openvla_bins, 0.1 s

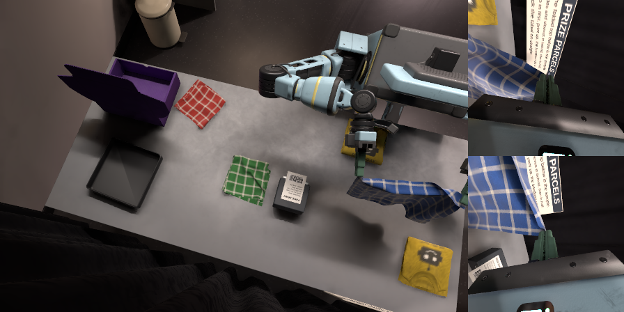R 375 49 986, -5 100 5, -6 4 -100, 1. L 661 127 947, -44 89 10, -19 1 -98, 3. Base. Camera 2142, -4 -30 -95

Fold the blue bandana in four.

128 128 128 128 128 128 1 128 128 128 128 128 128 13 128 128 128
